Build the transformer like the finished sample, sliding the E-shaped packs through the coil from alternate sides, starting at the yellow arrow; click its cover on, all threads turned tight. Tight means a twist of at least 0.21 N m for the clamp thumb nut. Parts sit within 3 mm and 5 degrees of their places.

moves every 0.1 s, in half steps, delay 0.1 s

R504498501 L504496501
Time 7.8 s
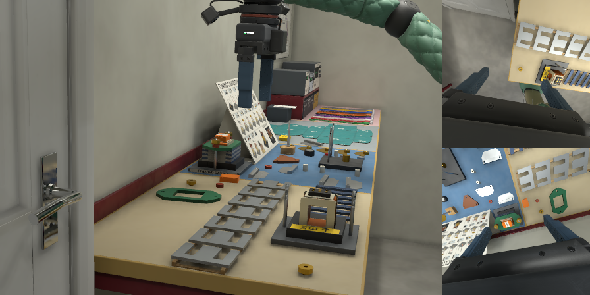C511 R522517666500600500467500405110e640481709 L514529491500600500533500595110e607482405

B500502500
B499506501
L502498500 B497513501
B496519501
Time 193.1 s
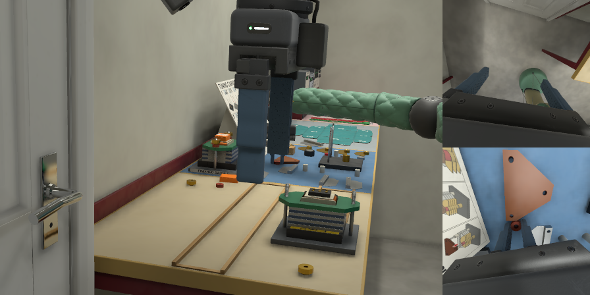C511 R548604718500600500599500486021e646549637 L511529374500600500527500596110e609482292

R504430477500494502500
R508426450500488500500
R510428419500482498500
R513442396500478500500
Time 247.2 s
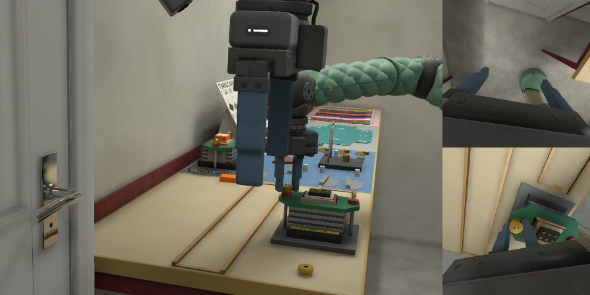C511 R537582549500600500598500520026e636521628 L511529373500600500527500596110e609482292

R502496502500612500500e494480491
R502496502500606500500
R502496502500566500500
hold
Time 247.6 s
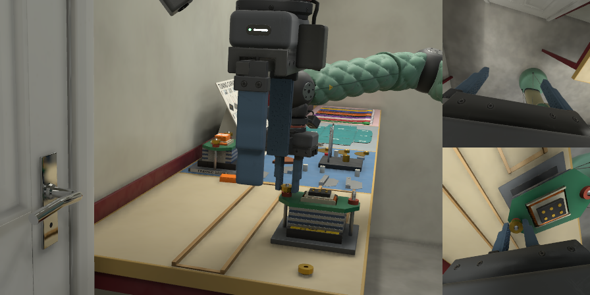C511 R537582549500600500584500446026e637517627 L511529373500600500527500596110e609482293

hold
R502496502500500500500
R502496502500500500511
hold
hold
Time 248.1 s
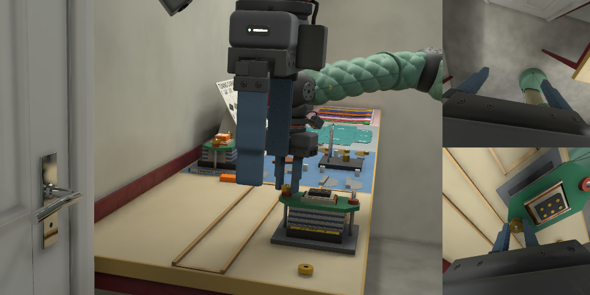C511 R537582549500600500582500443032e637517627 L511529373500600500527500596110e609482293

hold
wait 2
R502484502
R504470499
R503456495500492500500
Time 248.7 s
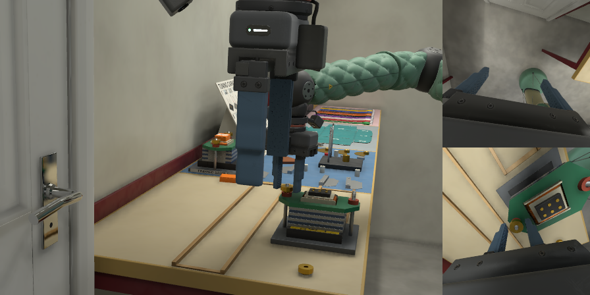C511 R537582549500600500582500443037e637516627 L511529373500600500527500596110e609482293

R504450489500480500500
R504456477500460500500e483484487
R504468463500442500500e473488484
R504482453500428500500e465498484
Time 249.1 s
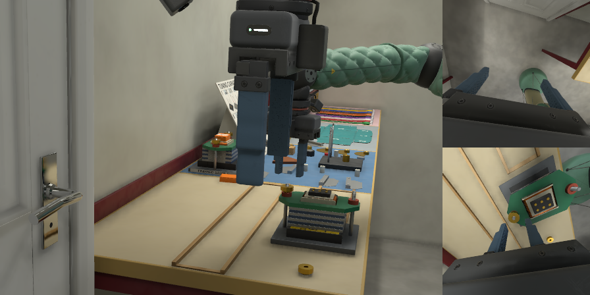C511 R537572546500600500590500457037e636513625 L511529373500600500527500596110e609482292

R505494448500420500500e461508486
R507504448500416500500e459514487
R507506448500416500500e459514487
R505510448498416500500e459514485
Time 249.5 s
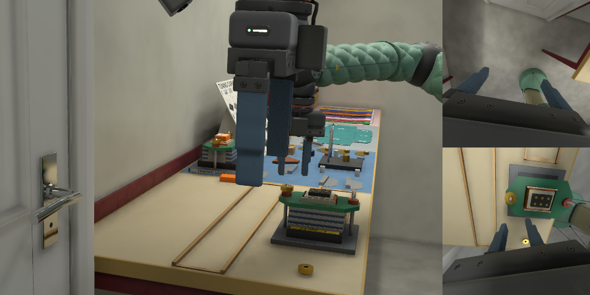C511 R538570535500600501599500513037e630513622 L511529373500600500527500596110e609482293

R505512448498416500500
R507514446500414500500
R507516446500414500500
R505516448498416500500e456518481
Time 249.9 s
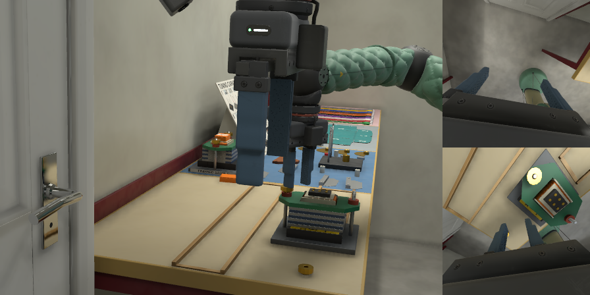C511 R539573524500600500572500569037e622516619 L511529373500600500527500596110e609482293

R505518448498416500503
R507520448500416500500
R507522448500416500500
R505524446498414500500e451526476
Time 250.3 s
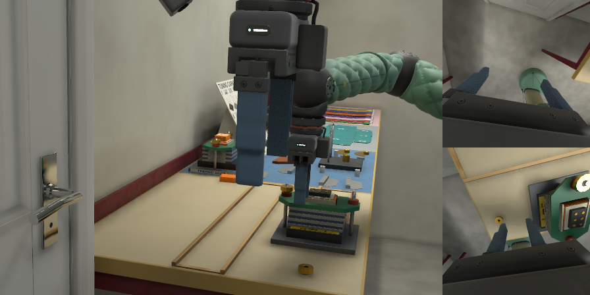C511 R540577512500600500518500598040e613520615 L511529373500600500527500596110e609482293

R505526446498416500500e453524476
R505532448500418502500e451530474
R506536454500424502500e455532475
R506542462498438500500
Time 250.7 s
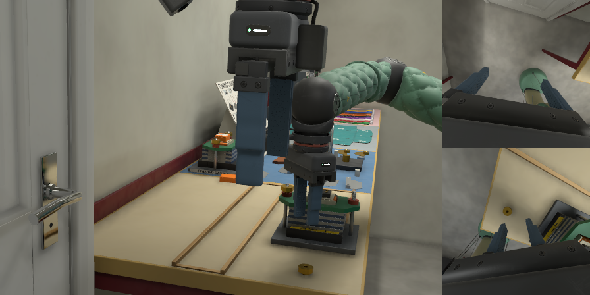C511 R541584501500600500458500591040e604524610 L511529373500600500527500596110e609482293

R504544475498458500500
R504540487500476500500
R503530495
R504516499
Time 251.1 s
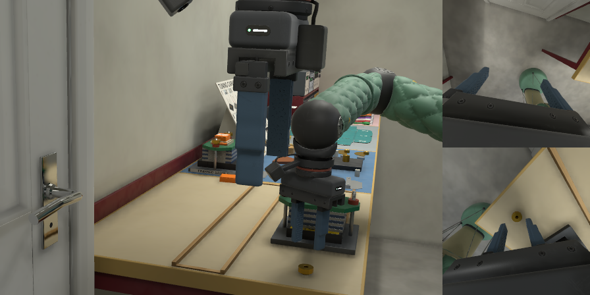C511 R542593495500600500430500571040e599530607 L511529373500600500527500596110e609482293

R502502502
hold
hold
hold
R503510504
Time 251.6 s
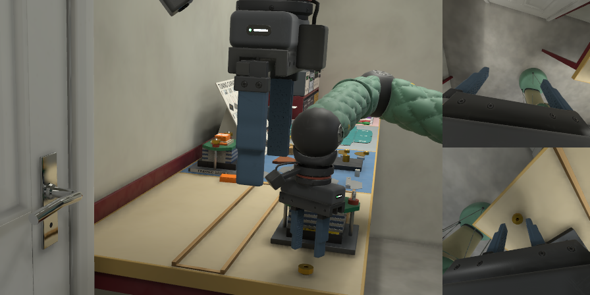C511 R542595494500600500430500571040e598532607 L511529373500600500527500596110e609482293

R503524506498500500500
R503532506
R503532504
R502530502
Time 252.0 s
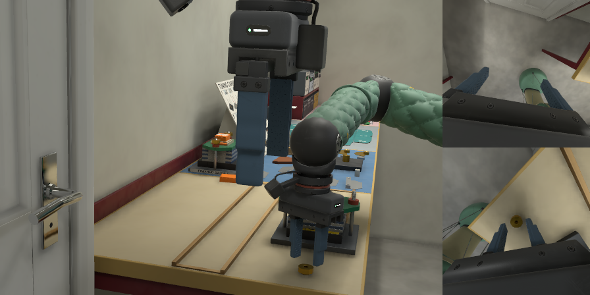C511 R542601495500600499430500571040e598535608 L511529373500600500527500596110e609482293

R502524502e491512493
hold
R502500500
hold
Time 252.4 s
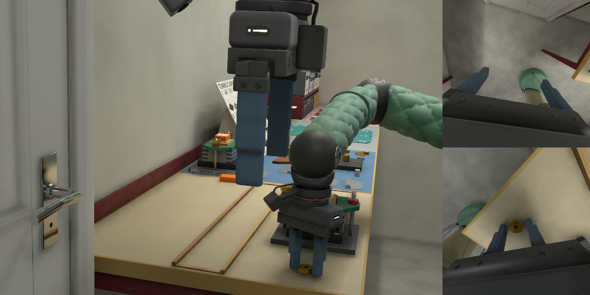C511 R542605495500600500430500571040e598537608 L511529373500600500527500596110e609482293

R502498502500500500460
hold
hold
hold
hold
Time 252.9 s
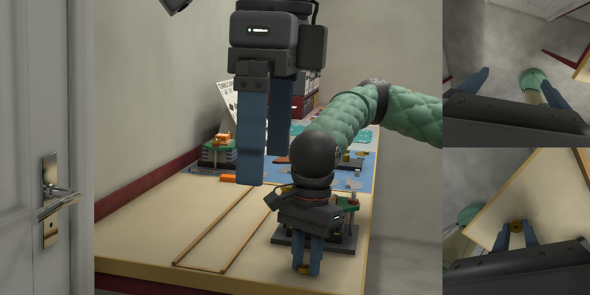C511 R542605495500600500430500571027e598537608 L511529373500600500527500596110e609482293

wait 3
R502484502
R502470502
R505450503500494500500
R507434507500486500500
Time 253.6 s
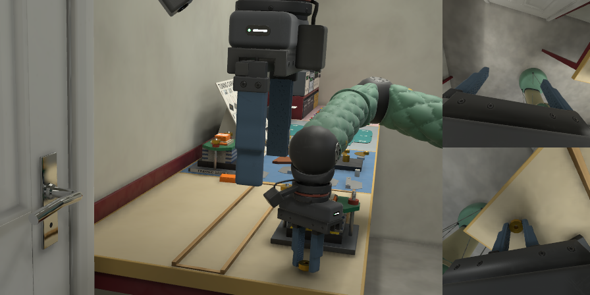C511 R542603495500600500430500571026e598535608 L511529373500600500527500596110e609482293

R516426520500466500500
R523430530500444500500e530482519
R529436540500428500500e535494526
R532444543500418500500e538502530
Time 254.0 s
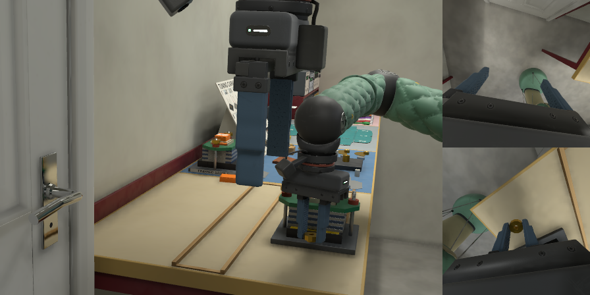C511 R544589499500600500415500552026e603531611 L511529373500600500527500596110e609482293

R532456545500416500500e537508528
R530458546500414500500e537510528
R532462543500416500500e535516526
R534466543500414500500e535518526
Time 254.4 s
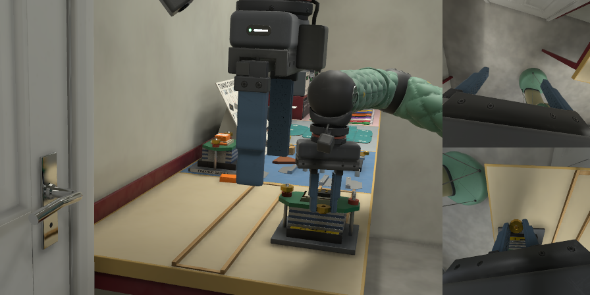C511 R549580507500600500400500501026e612531618 L511529373500600500527500596110e609482293

R532472545500416500500e535520525
R532472545500414500500e534518523
R534476545502414500500e537518524
R534478543502414500500e534520523
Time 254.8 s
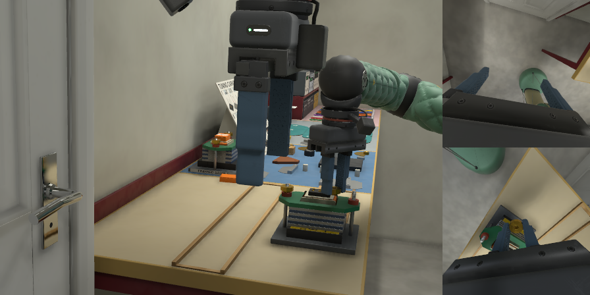C511 R556573518500600500423500436026e622534625 L511529373500600500527500596110e609482293

R532482543500414498500e536522522
R532482545500414498500
R532488545500416500500
R532490545500414500500
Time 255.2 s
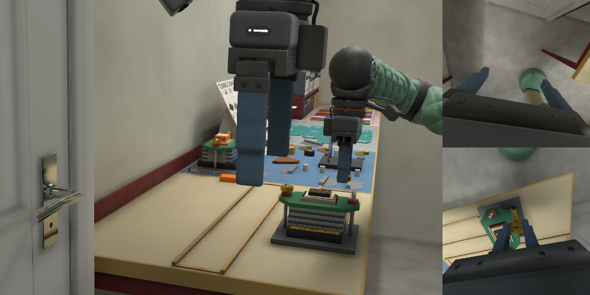C511 R563569527501600500476500403026e631538630 L511529373500600500527500596110e609482293

R532498543500418500500e540526520
R531506541500422500500e542522517
R526516534500436500500
R518524523500454500500
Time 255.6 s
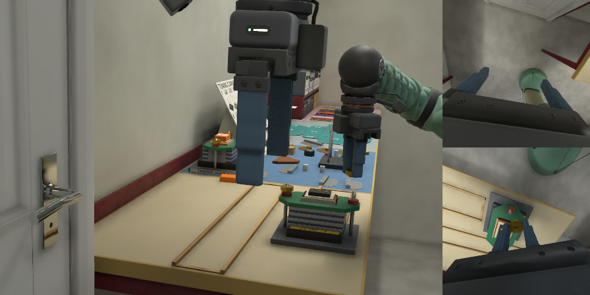C511 R569569536500600500536500407026e641543635 L511529373500600500527500596110e609482293

R511530514502472500500
R505528505
R502516500500498500500
hold
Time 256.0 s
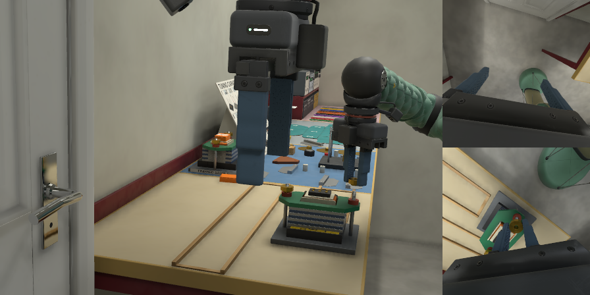C511 R571575540501600501556500417026e645548637 L511529373500600500527500596110e609482293

hold
hold
hold
R502502502
R500506502
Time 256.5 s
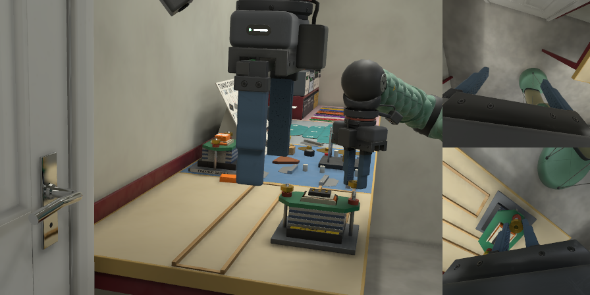C511 R571575539501600501556500417026e645548637 L511529373500600500527500596110e609482293

R500508500
R502508500
R504510499
R502512502
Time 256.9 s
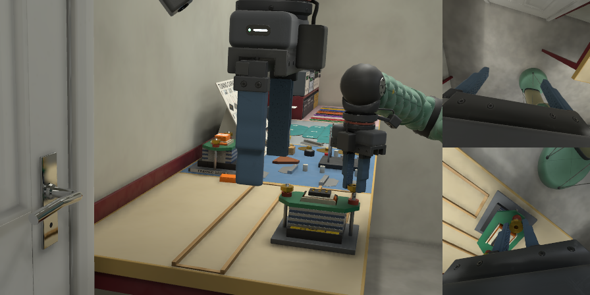C511 R571578539501600500556500417026e645549637 L511529373500600500527500596110e609482293

R502516502
R502514502
hold
R500500502500500502500
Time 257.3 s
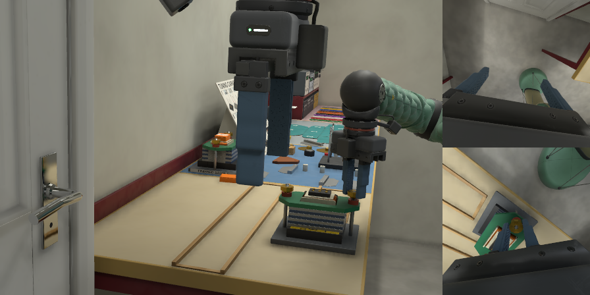C511 R571581539501600500556500417026e645551637 L511529373500600500527500596110e609482293

hold
hold
R500500502500544502500e500494500
R500500502500590502500
R500500502500608500500e502486500
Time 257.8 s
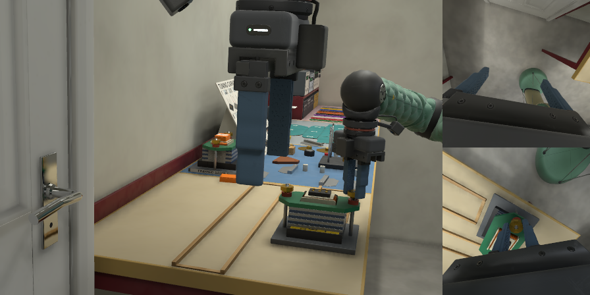C511 R571581539500600500537500407026e645550638 L511529373500600500527500596110e609482293

R500500502500608500500
R500500502500612502500
R500500502500614502500e502490500
R500500502500612500500
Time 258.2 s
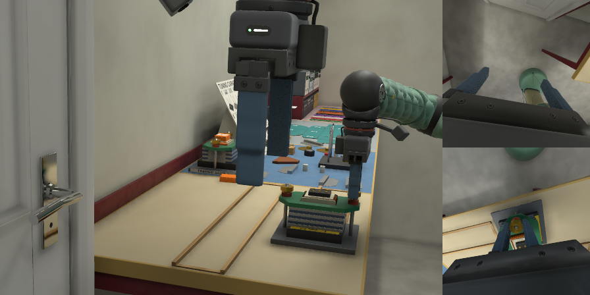C511 R571581539501600500460500409026e646548638 L511529373500600500527500596110e609482293

R500500502500610500500
R500500502502612500500e500488500
R500500502502610500500
R500500502502610500500
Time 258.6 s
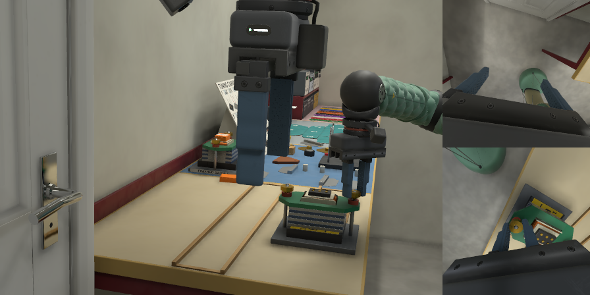C511 R571581539501600499406500466026e648545638 L511529373500600500527500596110e609482293

R500500502500612500500e500490498
R500500502500610500500
R500500502502612500500e498488498
R500500502502612500500
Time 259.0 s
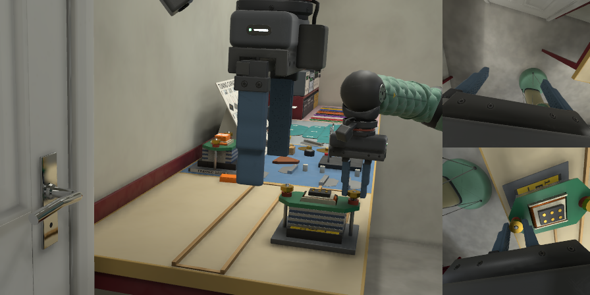C511 R571581539500600499410501544026e649543638 L511529373500600500527500596110e609482293

R500500500500612500500e497486496
R500500502500610500500
R500498502500610500500
R500498502500610500500e500488498
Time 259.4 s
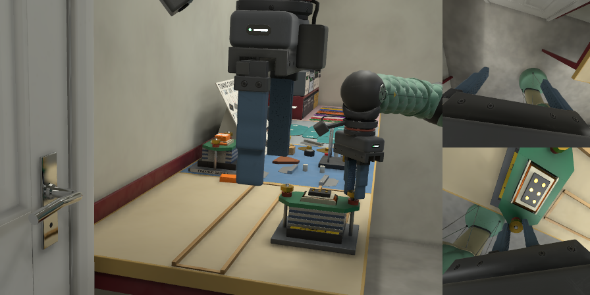C511 R571581539500600499470501595026e649540637 L511529373500600500527500596110e609482293

R500498502500612500500
R500498502500610500500
R500498502502612500500e495488497
R500498502502612500500
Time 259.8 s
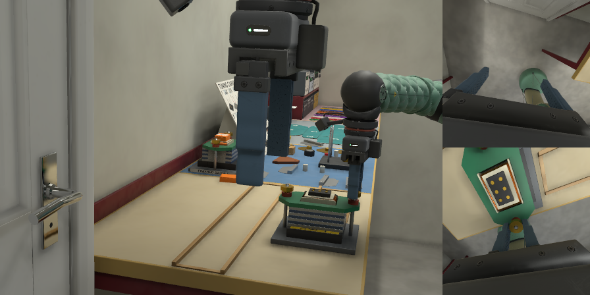C511 R571581539500600499539501592026e650538637 L511529373500600500527500596110e609482293

R500498502500610502500e499484496
R500498502502612500500
R500498502502610500500e495486497
R500498502500612500500
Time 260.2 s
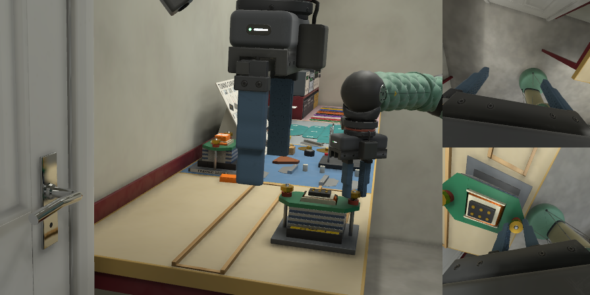C511 R571581539500600500597500525026e651534637 L511529373500600500527500596110e609482293

R500498502500604500500e497484494
R500498502500564500500
R500498502500524500500
hold
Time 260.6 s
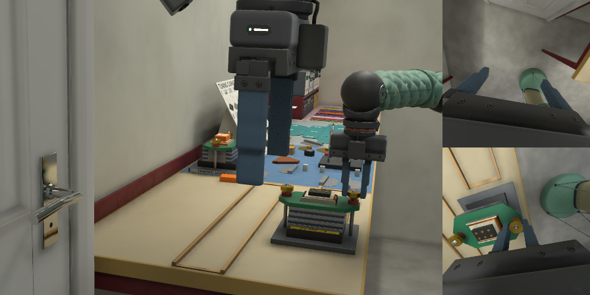C511 R571581539500600500594500467026e652531636 L511529373500600500527500596110e609482293

hold
R500498502500500500510
hold
hold
hold
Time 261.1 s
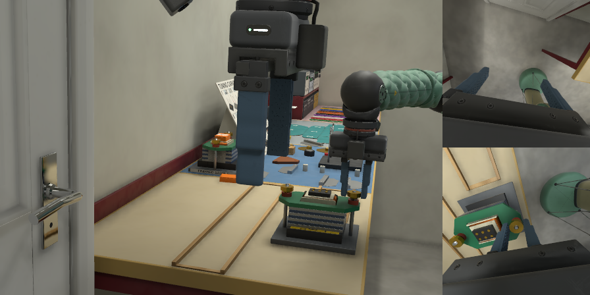C511 R571581539500600500594500466037e652531636 L511529373500600500527500596110e609482293

hold
hold
R504498501500494502500
R502498502500456502500
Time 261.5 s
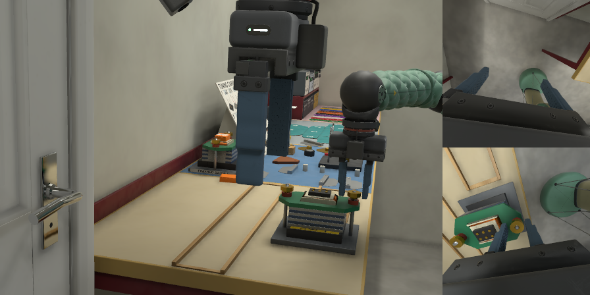C511 R571581539500600500594500466036e652531636 L511529373500600500527500596110e609482293

R502498502500412500500
R502498500500392500500e487512498
R502498500500388500500
R502496500500390502500
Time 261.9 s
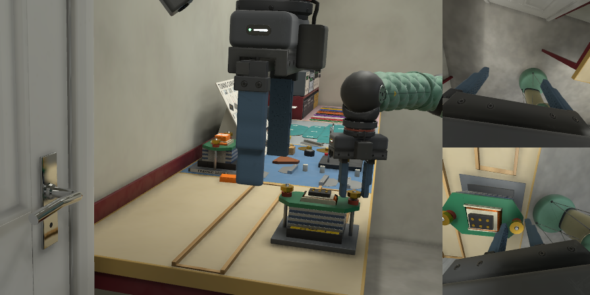C511 R571581540500600500598500519036e651534637 L511529373500600500527500596110e609482293

R502498502500388500500e492514501
R502498502500388500500
R502498500500388500500
R504500499500390500500e490514500
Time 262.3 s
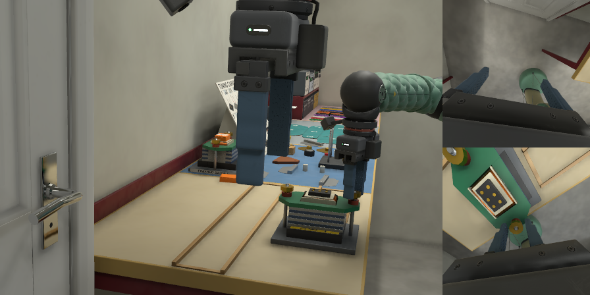C511 R571581540500600500553500585036e650536637 L511529373500600500527500596110e609482293

R502498500500388500500
R502496500500390500500
R502498500500388500500e492512501
R502498502498388500500
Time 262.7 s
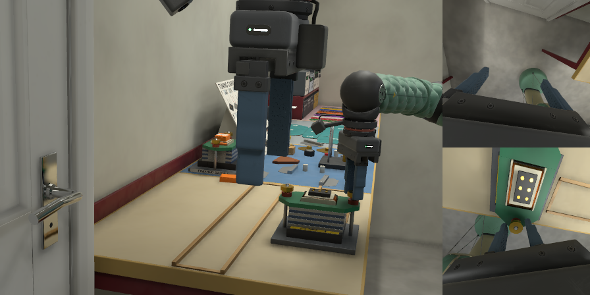C511 R571581539500600500474500597036e649540637 L511529373500600500527500596110e609482293

R502498502498388500500
R504498501500390500500e492516501
R502498500500390502500
R502498500500388500500e492512501
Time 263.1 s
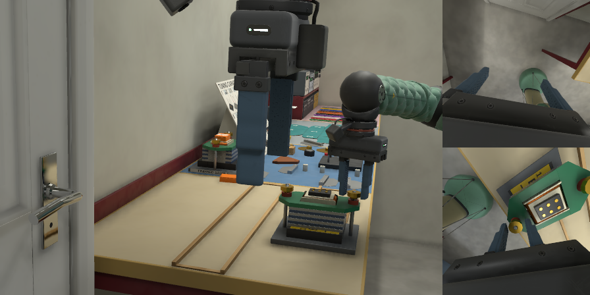C511 R571581540500600500412501547036e649542638 L511529373500600500527500596110e609482293

R502500502500390500500
R502496502500388500500
R502498500500386500500e490514500
R502498500500390500500
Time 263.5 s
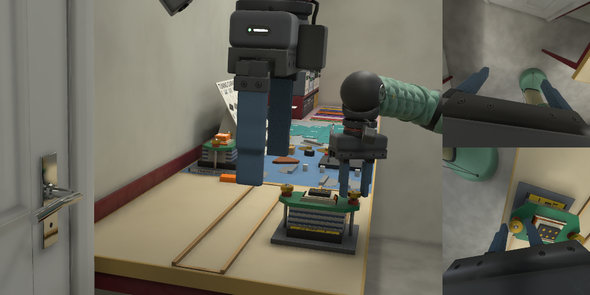C511 R571581540500600500406500467036e648545638 L511529373500600500527500596110e609482293

R502498502500390500500
R502498502500390500500e492514499
R502498500500390500500
R502498500500386500500e492510499
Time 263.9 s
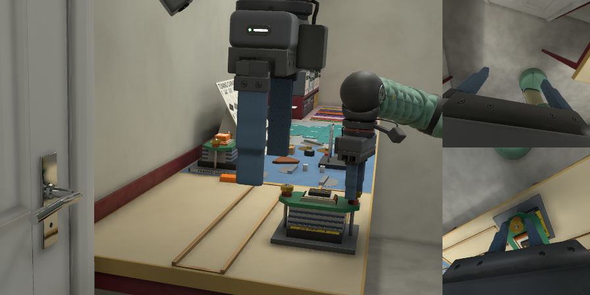C511 R571581540500600500450500413036e647548638 L511529373500600500527500596110e609482293

R502498500500386500500
R502496502500388500500
R504498501500396500500e491514497
R502498502500434500500
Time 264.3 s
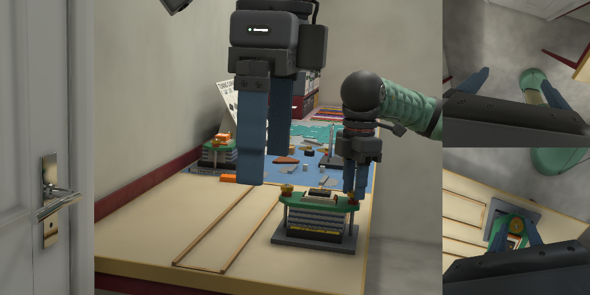C511 R571581539500600500540500408036e646550638 L511529373500600500527500596110e609482293

hold
R502498500500496500500
R502498500500500500463
hold
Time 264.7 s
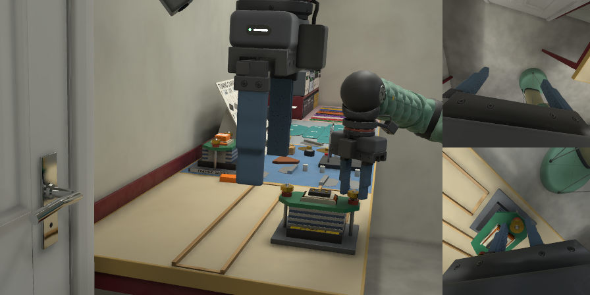C511 R571581539500600500565500424036e646551638 L511529373500600500527500596110e609482293

hold
hold
hold
hold
R503498504500508500500
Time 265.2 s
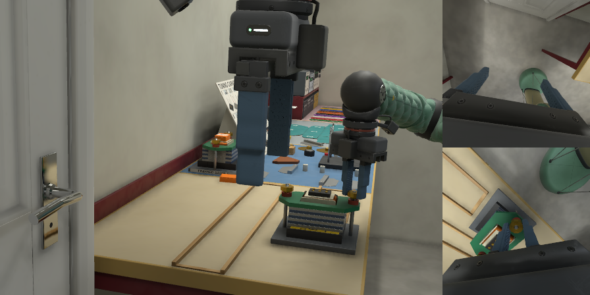C511 R571581539500600500565500424026e645551638 L511529373500600500527500596110e609482293

R503498504500544500500
R503498504500582500500e500490498
R502498502500602500500
R502498502500608500500
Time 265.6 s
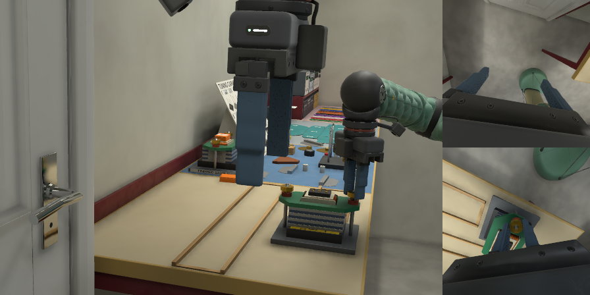C511 R571581539500600500530500405026e646550638 L511529373500600500527500596110e609482293

R502498502500606500500e500488498
R502498502500604500500
R502498502500604500500
R502498502500604500500e498494498
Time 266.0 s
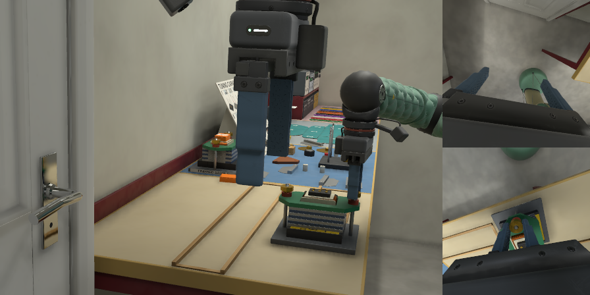C511 R571581539501600500454500411026e647547638 L511529373500600500527500596110e609482293

R502498502500604500500
R502498502500606500500e500488498
R502498502500604500500
R502498502500604500500
